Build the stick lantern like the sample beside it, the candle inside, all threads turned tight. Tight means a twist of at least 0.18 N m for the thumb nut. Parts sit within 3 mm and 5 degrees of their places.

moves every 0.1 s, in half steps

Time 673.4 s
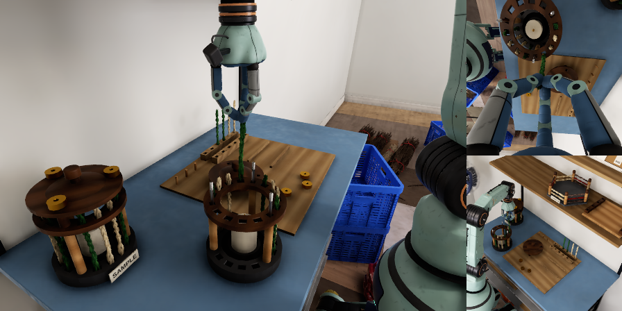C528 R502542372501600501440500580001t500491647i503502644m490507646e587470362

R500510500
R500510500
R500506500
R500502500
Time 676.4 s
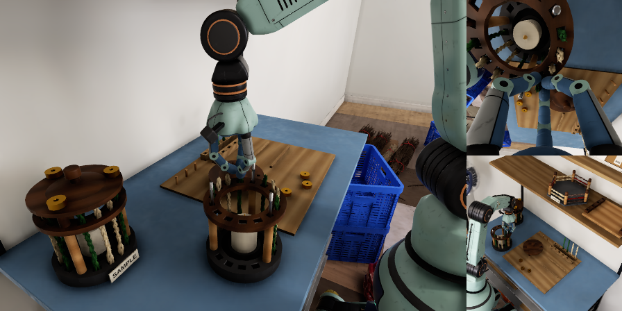C528 R501571372505600502439502580007t500486647i503503642m487508647e576473363

R506488502498500510500i505503503
R506486504498502512500
Ri504502501
Ri504501501
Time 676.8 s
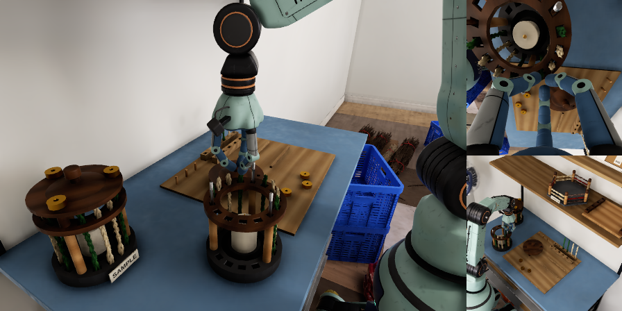C528 R502569372499600501440499580010t500486647i508506645m487508647e581471363

Rt500499500i504501501m500499499
Rt500505500i499499501m505497499
Ri498499501
Rt500505500i497498501
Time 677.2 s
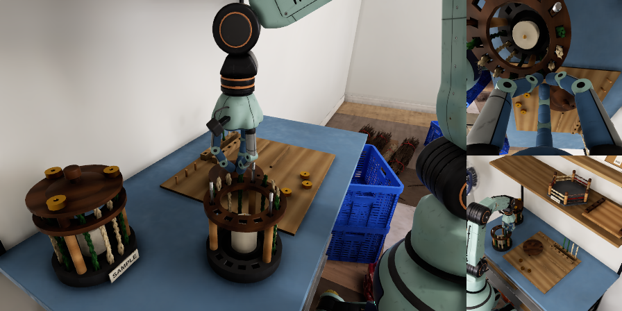C528 R501569372499600501440499580005t500490647i509505646m491506646e581471363

Rt500505500i496498500m504498500
Rt500505500i496497500m504498500
Ri496497500m504497500
Rt500503498i497498498m503498498
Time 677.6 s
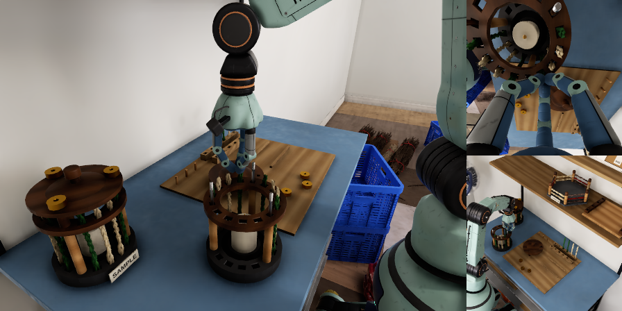C528 R501568372499600501440499580000t500493648i507504648m493505648e581471363

Rt500506496i493496495m507496495
Rt500507496i492495495m507495495
Rt500508497m508495496
Ri492495496
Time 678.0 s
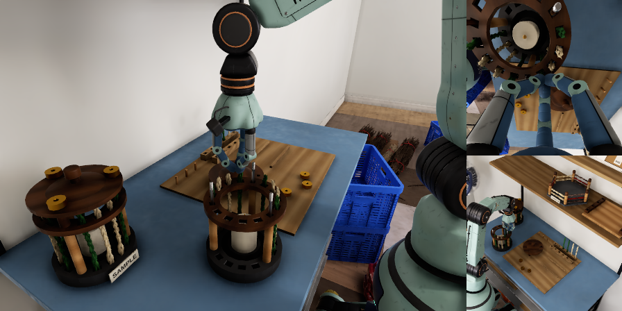C528 R501568372499600501440499580000t500494647i506504647m493505647e581471363

Rt500506497i494496496m506495496
Rt500499498i500499498m500499498
Rt500491499i506503499m494502499
Rt500489500i508504500m492504500
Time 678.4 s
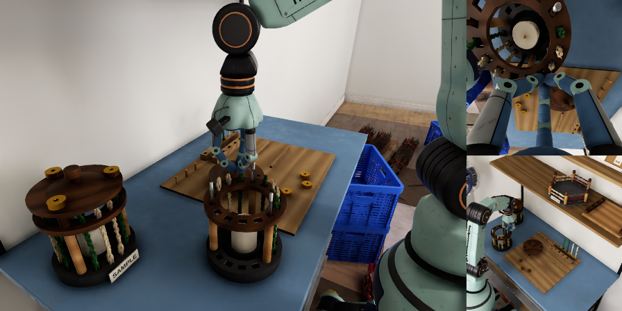C528 R501569372499600501440499580006t500489646i509505646m491506646e581471363

hold
hold
Ri504502501
R500500500
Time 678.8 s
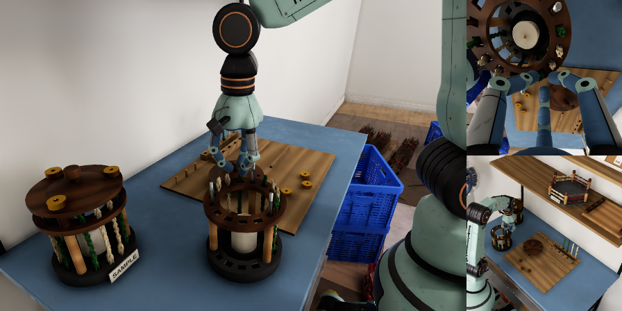C528 R501568372499600501440499580018t500482647i513508646m485509647e581471363

R500494502t500498500i506503501m498501500
R498484506500498500500i506503501
R497482520500494500500i503502500
R493490542500488500500i499500500
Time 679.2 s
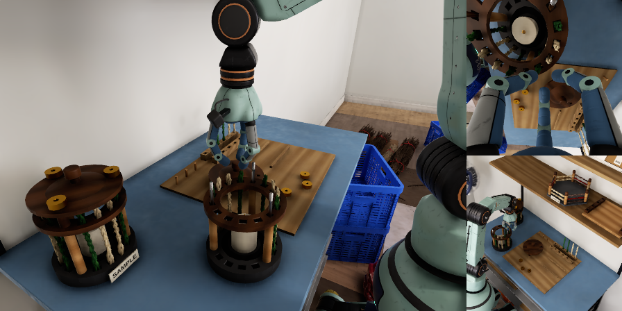C528 R501566375499600501437499578024t500481647i518511647m484510647e581471363

R488498566500482500500
R483500587500476500500i499499500
R481502597500474500500
R481502601500472500500
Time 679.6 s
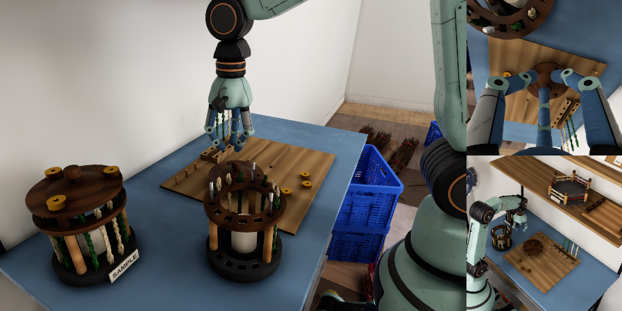C528 R498566395499600500424499565023t500481647i517510647m483510647e575473365

R479502605502472500500
R479502605502472500500
R481502605502470500500
R481500603502472500500
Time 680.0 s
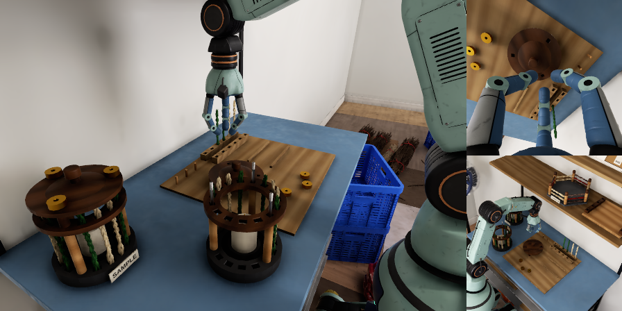C528 R494566417500600500412500547023t500481647i517510647m483510647e566478373

R481500605502472500500
R479502605502472500500
R479502605502470500500
R479502603502472502500
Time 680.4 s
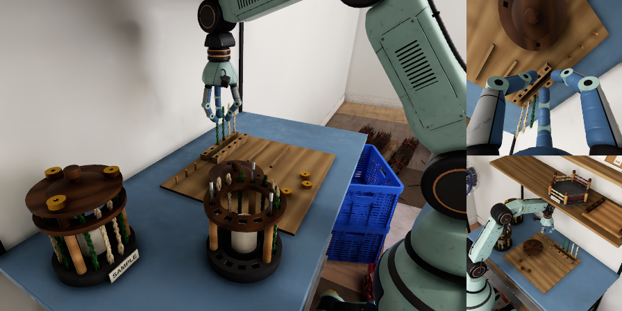C528 R489566441500600500404500527023t500481647i517510647m483510647e556486384

R479502605502472502500
R481502605502472500500
R481502601502472500500
R481502591500476500500
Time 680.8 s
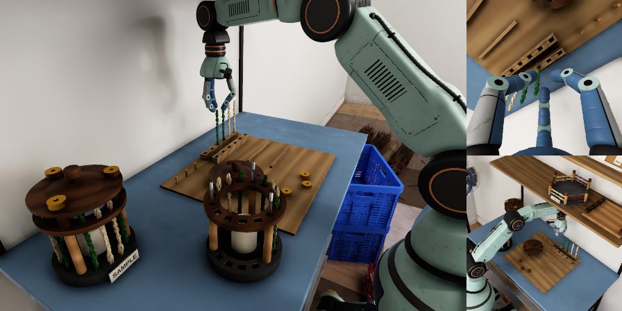C528 R485566463500600500400500506023t500481647i517510647m483510647e548500400

R486502568500482500500
R491506546502486502500
R495504524
R498500510502498500500
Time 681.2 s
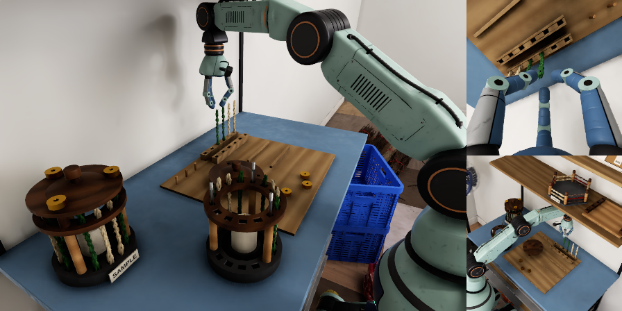C528 R484567472500600501400500498023t500481647i517510647m483510647e544512409

hold
hold
hold
R498514498
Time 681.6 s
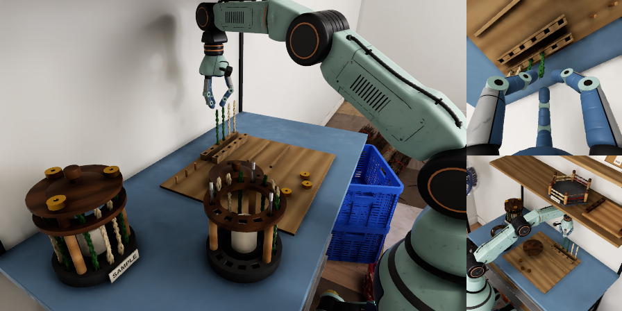C528 R484567472500600501400500498023t500481647i517510647m483510647e543513409

R498526496
R498528498
R500524500
R500516500
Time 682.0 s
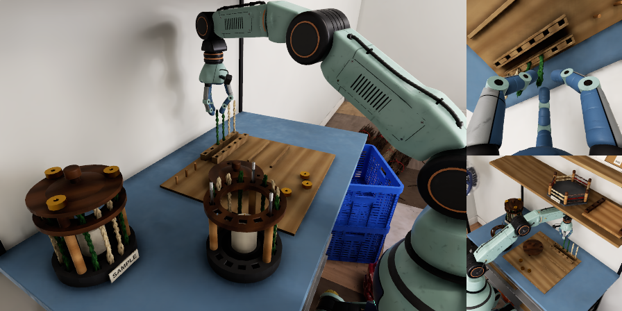C528 R484573472500600501400500498023t500481647i517510647m483510647e543512408

R500504500
hold
Rt500505500i495497500m504498500
hold
Rt500505500i495497500m504497500
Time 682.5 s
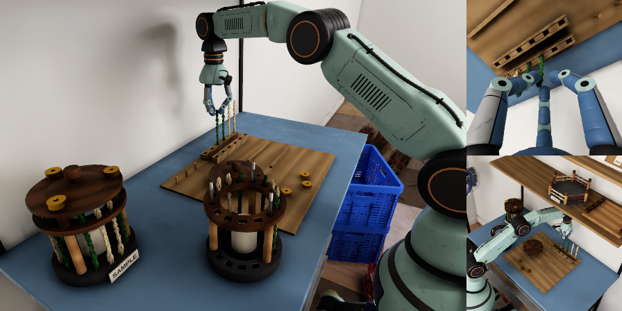C528 R484573472500600501400500498015t500485647i513508647m486508647e543512408

Rt500505500i495497500m504497500
Rt500505500i495497500m504497500
Rt500505500i495497500m505497500
Rt500500499i495497499m500500499
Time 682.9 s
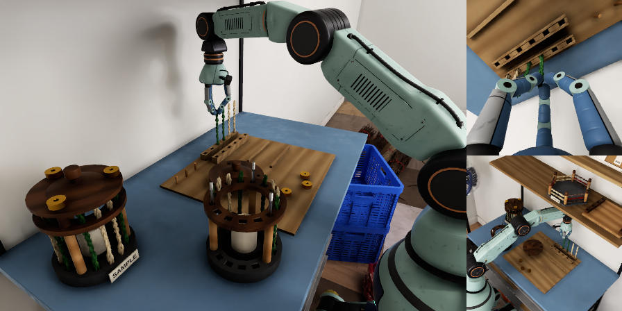C528 R484573472500600501400500498006t500489648i508504647m489507648e543512408

Rt500502499i498499499m502498499
Rt500506497i495498497m506495496
Rt500508497i494497496m509494496
hold
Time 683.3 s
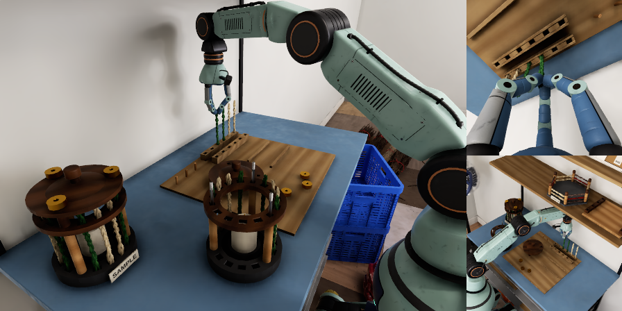C528 R484573472500600501400500498002t500490647i504503645m490507647e543512408

hold
R500486500t500504498i499499499m505494497
R500470500
R500458500
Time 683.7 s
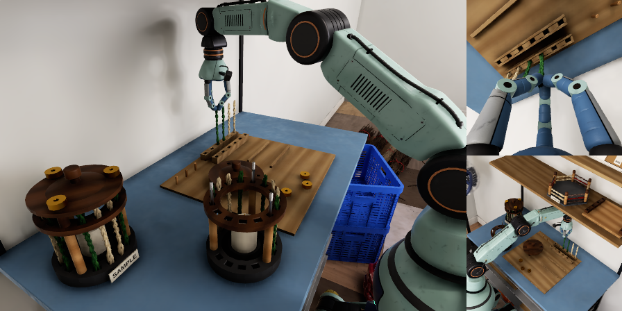C528 R484569472500600501400500498003t500490647i505503645m490507647e543512408

R500452500i498499499
R500456500
R502468498
R514484488500502500500
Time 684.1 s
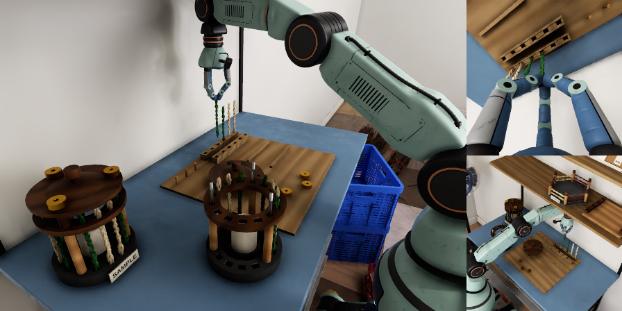C528 R484561471500600501400500498003t500490647i505503645m490507647e543514409

R527496471500504500500
R545500453500508500500
R560502438500512500500t500506498i497499499m506493496
R570502430500514500500t500506497i496499498
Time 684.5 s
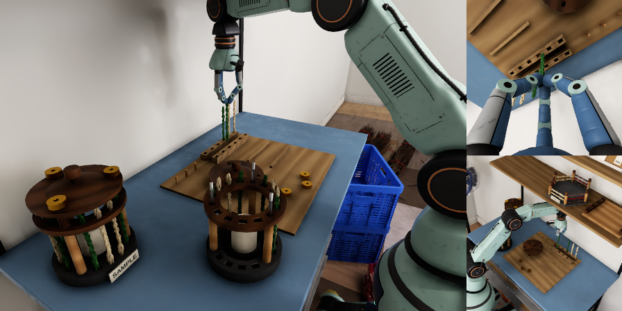C528 R495561460499600501400499505003t500490647i504503645m490507647e552496398

R570502426498514498500i496498498m507492495
R568500422498514498500t500506497
R564498420500514498500
R557490416500514498500i497499498
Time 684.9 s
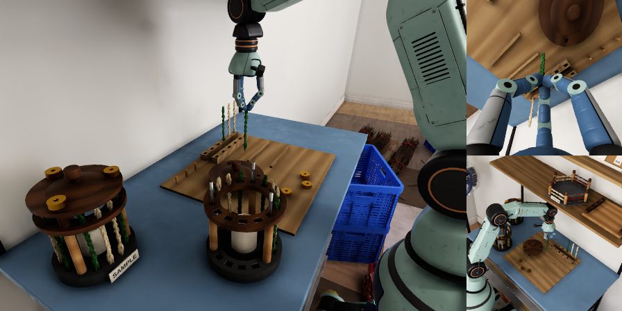C528 R509561443500600502401499516002t500490647i504502645m490506647e566480382

R549484412498516498500
R539478411498516498500
R531474409498514498500
R521468405498516498500
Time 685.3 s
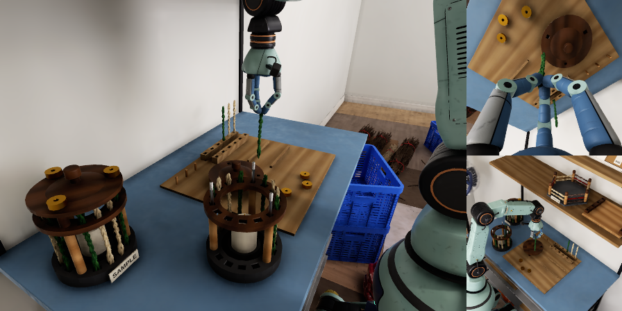C528 R517556423500600502404500527002t500490647i504503645m490506647e578473367

R513464406498516498500
R505458406498514500500
R501456410500514500500
R499456406498514498500
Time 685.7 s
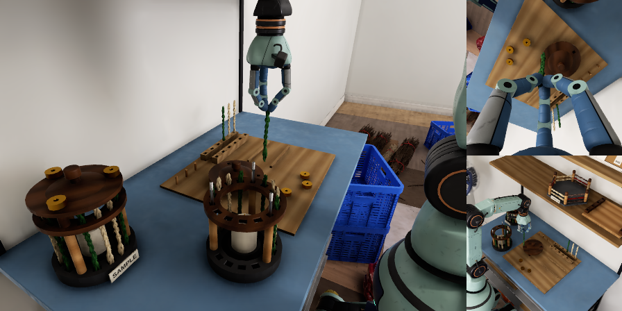C528 R518547402500600502408499538002t500490647i504503645m490506647e590470358

R497456408498514498500
R497456408498514500500
R497456408498514500500
R497456410498514498500
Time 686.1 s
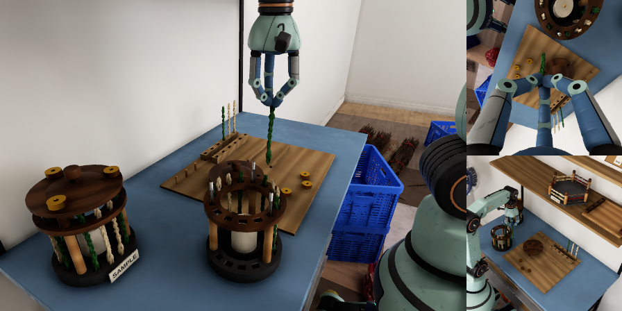C528 R518537382500600502412499548002t500490647i504503645m490506647e600469357

R495458408498514498500
R491466404498516500500i498499499m506491495
R487480402498516500500
R479500403498514498500
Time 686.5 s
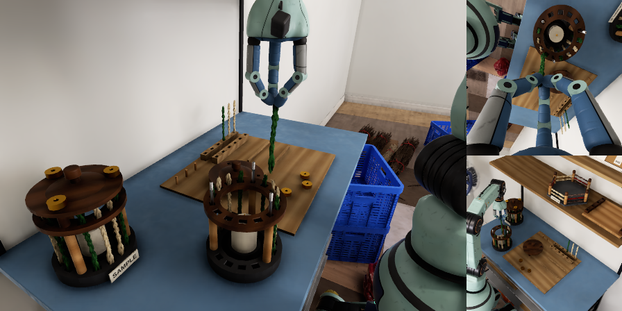C528 R516531361500600502419499558002t500490647i504503645m490506647e603469362

R471520405498514498500
R469530415498512500500
R472532427498510500500
R478526449498506500500
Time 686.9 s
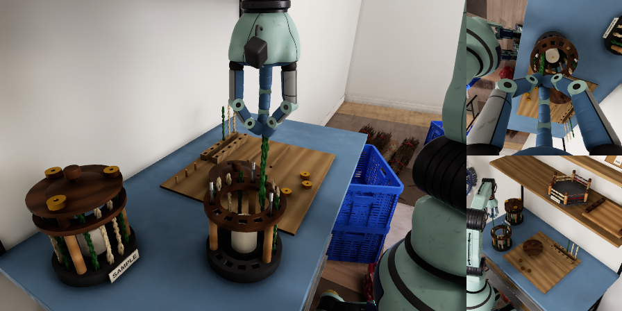C528 R510537344501600501424500565002t500490647i504503645m490506647e594470364

R487520468498504500500
R494510486
hold
hold
hold
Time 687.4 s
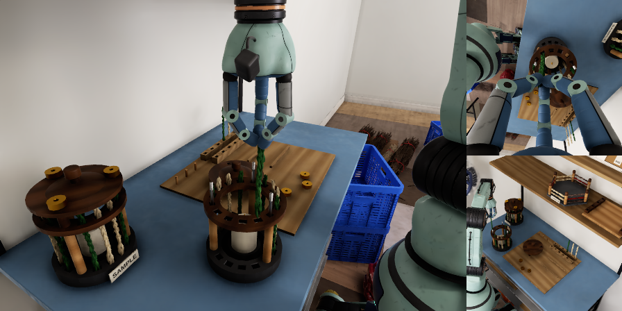C528 R508539341501600501425500566002t500490647i504503645m490506647e591470364

R500504502
R500506502
R500508502
R500508502
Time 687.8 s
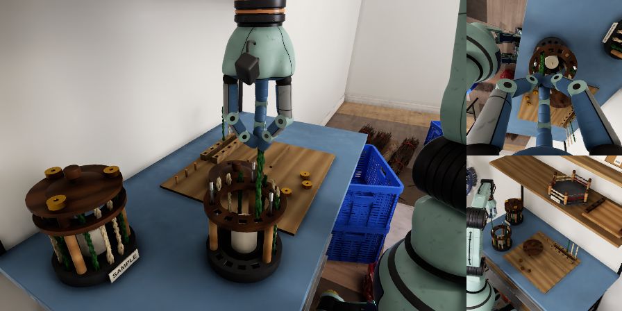C528 R508541341501600500425500566002t500490647i504503645m490506647e591470364

R500510500
R500510500
hold
R500502500
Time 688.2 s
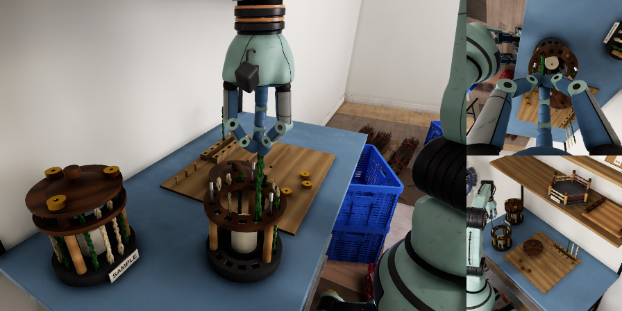C528 R508542342501600500425500566002t500490647i504503645m490506647e591470364

Rt500507496i499500499m507492495
hold
R500504500
R500518500
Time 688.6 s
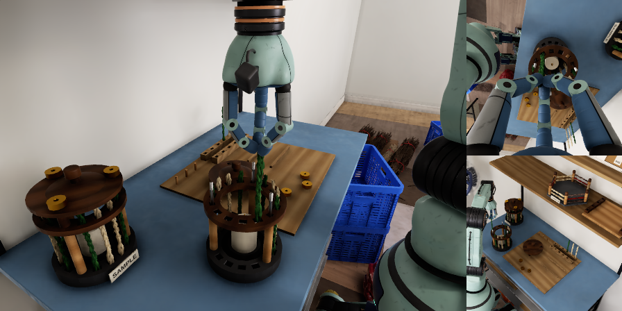C528 R508543342501600500425500566002t500490647i505503645m490506647e591470364

R500534498502500500500
R500546498
R500554498
R500564498
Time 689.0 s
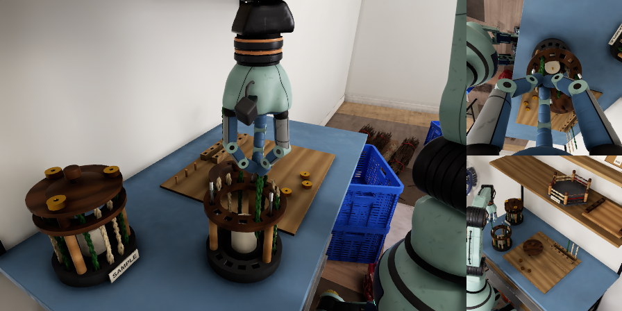C528 R508552341501600501425500566002t500490647i505503645m490506647e589470363

R500570500500500500500
R500562500
R500548500
R500532500
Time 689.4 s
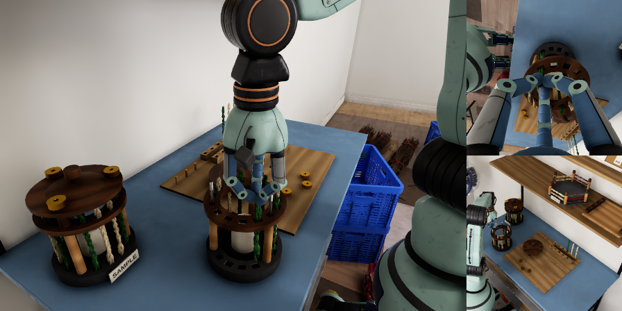C528 R508566341502600502425500566002t500490646i505503645m490506647e585471362

R500522500
R500518500
R500516500
R500508500
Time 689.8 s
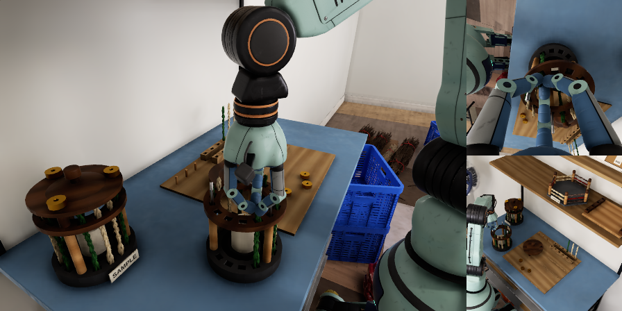C528 R508570341501600501424500566002t500490647i505503645m490506647e583471362

hold
hold
R500508500
R500514500t500505498i499499500m506494496
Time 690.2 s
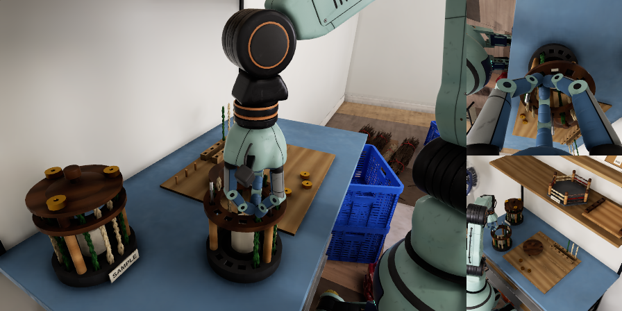C528 R508571341501600501424500566002t500490647i505503645m490506647e583471362

Rt500502499i499500500m502498499
Rt500499500i501501500m499500500
R500502500t500497500i503502500m497501500
Rt500495500i505503500m496502500
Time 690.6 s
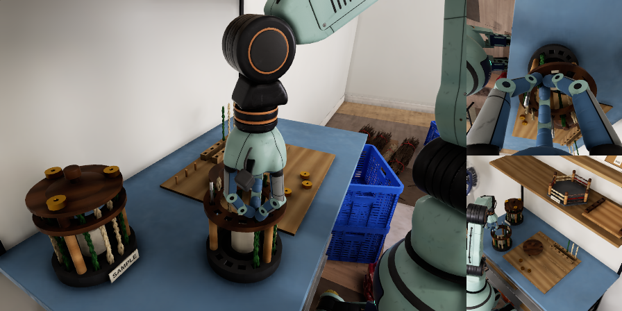C528 R508572341501600501424500566006t500488647i505504645m489507647e582471362

Rt500494500i508504501m495502500
Rt500496500m497501500
Ri505503502
R500496500t500498500i505503501m498501500
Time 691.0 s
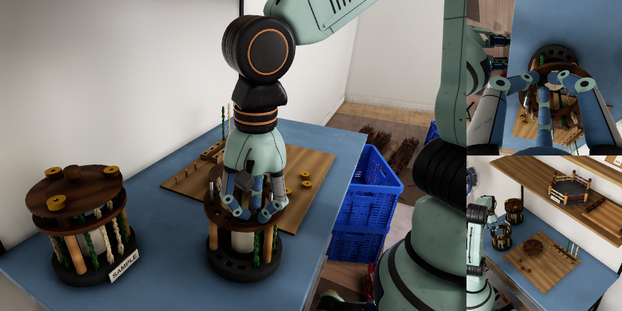C528 R508572341501600501424500566018t500482647i513508646m485509647e582471362

R500482500
R500468504500502500500
R497466520500506500500
R493470540500512500500
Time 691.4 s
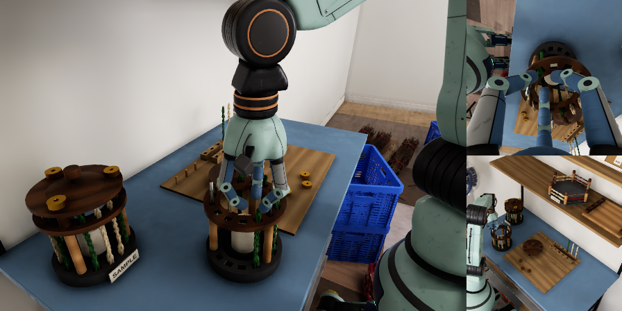C528 R508567343501600501426500567023t500481647i516510646m483510647e585471362

R490474564500518500500
R487474582502522500500
R485480595502526502500
R485486601502528502500
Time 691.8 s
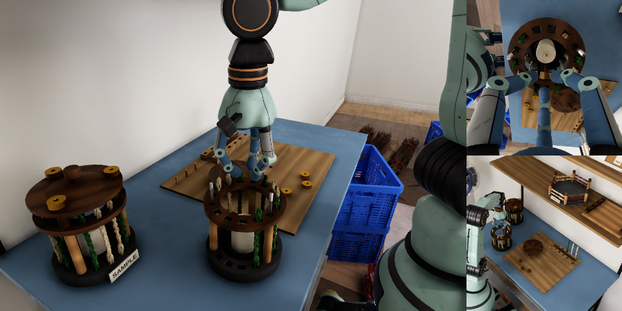C528 R506561360501600501438500578023t500481647i517510646m483510647e587470362

R485494603502528502500
R483502603502528502500
R483506603502530502500
R483506603504530500500
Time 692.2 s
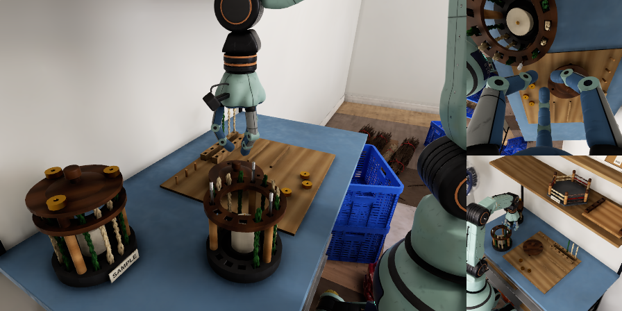C528 R503561382500600501456499590023t500481647i517510646m483510647e582471363

R483506603504528502500
R483508605502528502500
R485506603502528502500
R483506603502530502500
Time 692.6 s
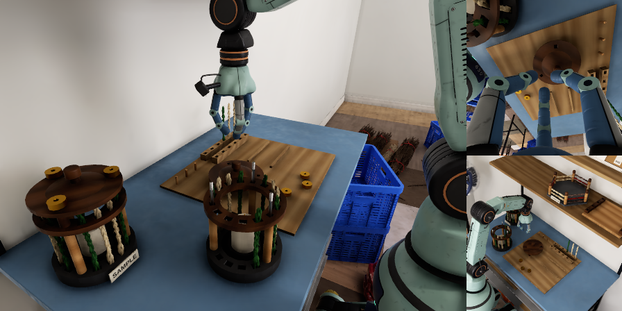C528 R499562405500600502477498597023t500481647i517510646m483510647e574474367

R485508601502528502500
R485508603502528502500
R483506605502530502500
R483506603502528502500
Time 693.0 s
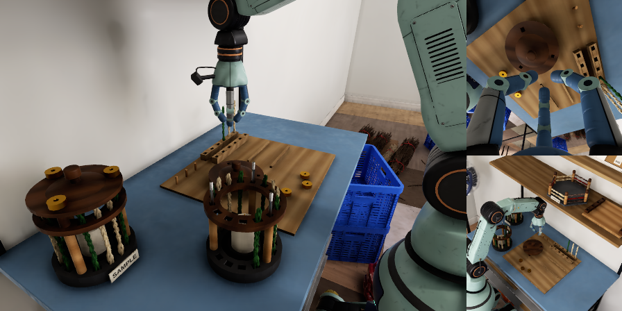C528 R496563428499600502499498600023t500481647i517510647m483510647e564479377

R483508601502528502500
R483508603502530502500
R485506603502528502500
R485506603502528502500
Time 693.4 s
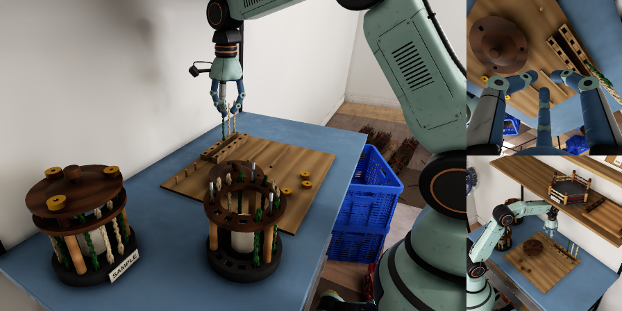C528 R493564450498600503520498598023t500481647i517510647m483510647e556488389

R485506604502530502500
R483508601500528502500
R485506593500524502500
R486506580502522502500
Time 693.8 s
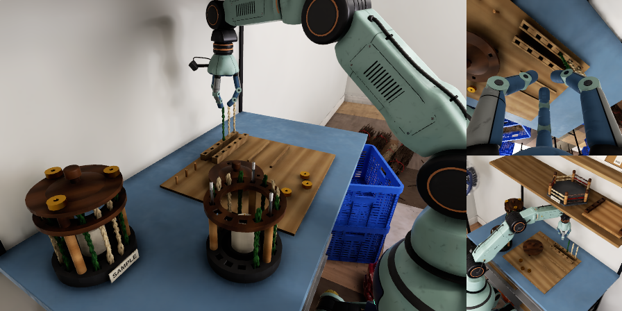C528 R490566472498600503540499592023t500481647i517510647m483510647e549504405

R492506558502516502500
R493506534502510500500
R496504514
hold
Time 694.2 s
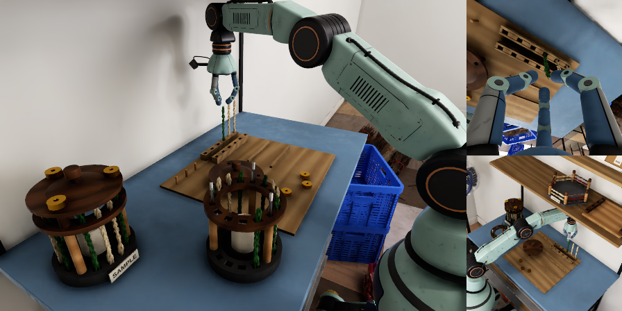C528 R489567481498600504548498588023t500481647i517510647m483510647e546515413

R500500500500500502500
hold
hold
R500512500
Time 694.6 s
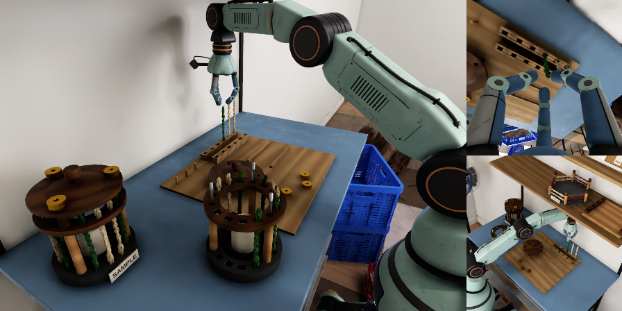C528 R489567481497600504548498588023t500481647i517510647m483510647e546514413

R498524498
R498528498
R500524500
R500516500
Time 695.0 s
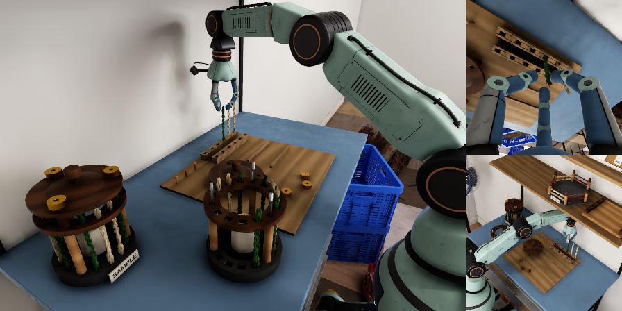C528 R488572481497600504548498588023t500481647i517510647m483510647e546514412

hold
R500500500
Rt500506500i496497500m505497500
hold
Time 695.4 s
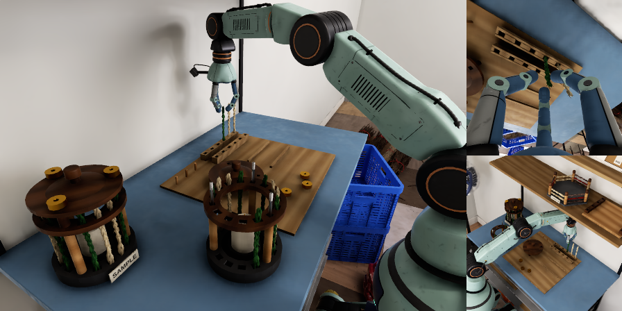C528 R489573481497600504548498588021t500482647i516509647m484509647e546513412

Rt500506500i496497500m506497500
Rt500506500i495498500m506497499
Rt500505500i496498500m506497499
Rt500506500i495497500m505497500
